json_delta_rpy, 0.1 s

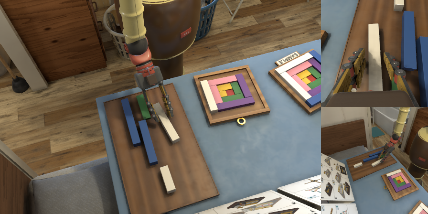R 446 -335 47, 66 -15 -73, -23 -97 0, 42. Camera 966 -683 1046, -46 30 -84, 62 78 -6

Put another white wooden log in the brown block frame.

{"arm": {"grip": 0.15}}
